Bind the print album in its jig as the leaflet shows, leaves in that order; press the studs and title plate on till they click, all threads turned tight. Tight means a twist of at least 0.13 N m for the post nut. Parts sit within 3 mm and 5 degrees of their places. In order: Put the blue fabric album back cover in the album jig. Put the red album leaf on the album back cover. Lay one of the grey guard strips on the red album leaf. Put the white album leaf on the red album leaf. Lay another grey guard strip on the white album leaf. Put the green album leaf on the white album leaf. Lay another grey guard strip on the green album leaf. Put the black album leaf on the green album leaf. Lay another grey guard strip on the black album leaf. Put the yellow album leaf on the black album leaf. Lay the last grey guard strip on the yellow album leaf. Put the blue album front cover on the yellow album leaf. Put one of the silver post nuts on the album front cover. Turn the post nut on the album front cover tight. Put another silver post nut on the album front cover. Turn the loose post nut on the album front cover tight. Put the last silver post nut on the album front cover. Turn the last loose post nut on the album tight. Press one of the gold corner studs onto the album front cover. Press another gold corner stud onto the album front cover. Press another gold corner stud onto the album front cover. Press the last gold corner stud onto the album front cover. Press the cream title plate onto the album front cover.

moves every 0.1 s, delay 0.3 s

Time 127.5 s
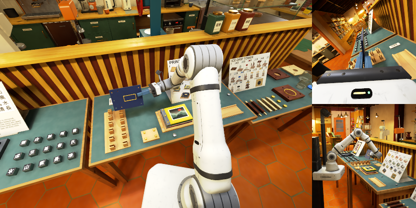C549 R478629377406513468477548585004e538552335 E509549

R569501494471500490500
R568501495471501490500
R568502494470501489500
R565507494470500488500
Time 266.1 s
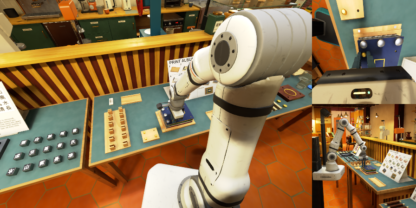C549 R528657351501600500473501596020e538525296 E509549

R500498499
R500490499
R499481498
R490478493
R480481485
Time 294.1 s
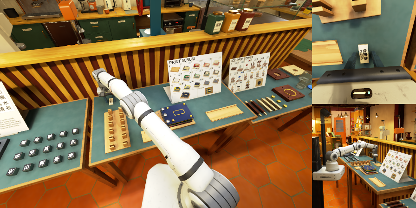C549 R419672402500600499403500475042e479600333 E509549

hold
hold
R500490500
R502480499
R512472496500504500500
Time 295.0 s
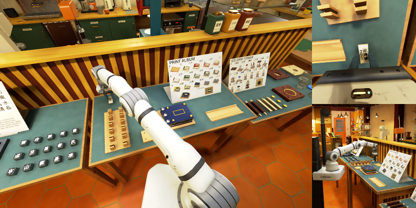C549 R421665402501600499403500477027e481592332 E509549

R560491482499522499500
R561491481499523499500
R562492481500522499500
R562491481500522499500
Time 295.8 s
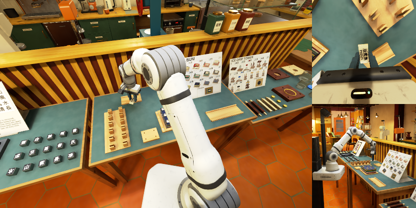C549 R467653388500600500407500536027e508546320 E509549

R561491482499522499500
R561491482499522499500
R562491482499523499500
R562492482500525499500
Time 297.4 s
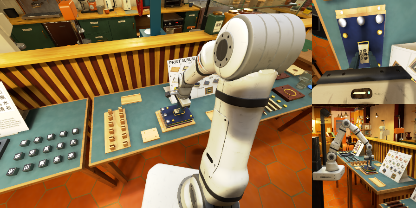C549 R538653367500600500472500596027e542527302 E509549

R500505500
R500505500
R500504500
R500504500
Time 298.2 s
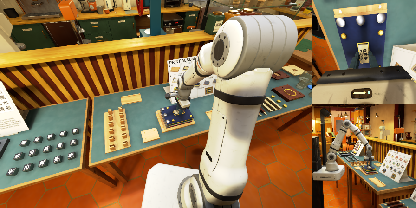C549 R538656367500600500472500596027e542528304 E509549

R500505500
hold
hold
R500503500
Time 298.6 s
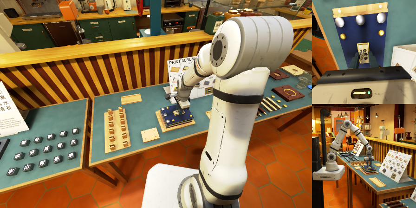C549 R538658367500600500472500596027e542529306 E509549

R500501500
R500499500
R500498500
R500497500
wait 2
R500498500500500500519
hold
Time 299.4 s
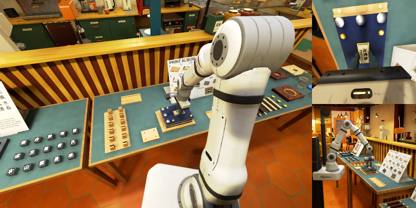C549 R539657367501600500472500596027e542529305 E509549

hold
hold
R500499500
R500490499
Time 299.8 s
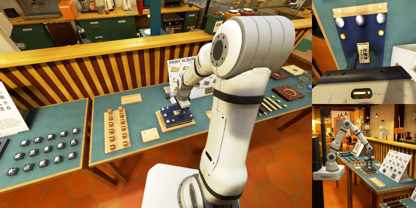C549 R538657367501600500472500596042e542529305 E509549

R500478499
R500469500
R500465500
R500464500
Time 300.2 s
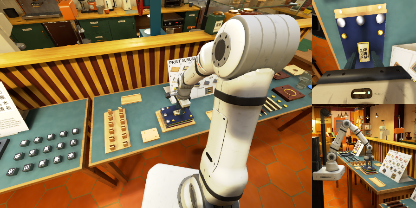C549 R538654367501600500472500596046e542528303 E509549

R500464500
R500468500
R500474500
R500485500
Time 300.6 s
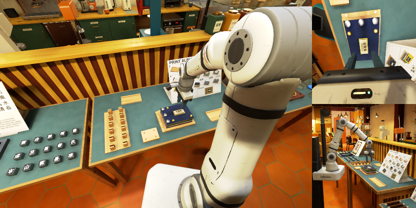C549 R538638367501600500472500596046e542524294 E509549

hold
hold
hold
hold
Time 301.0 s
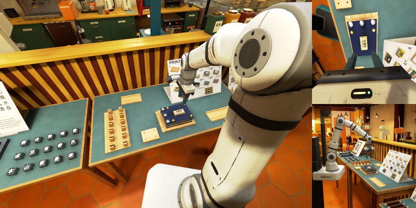C549 R538629367501600500472500596046e543522288 E509549

hold
hold
hold
hold
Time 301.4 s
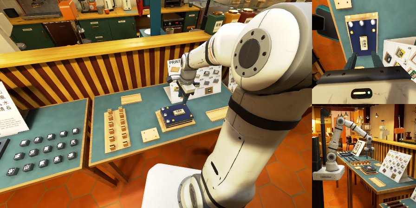C549 R538629367501600500472500596046e543522288 E509549

hold
hold
hold
hold
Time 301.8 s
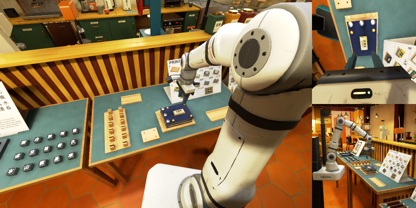C549 R538629367501600500472500596046e543522288 E509549

done
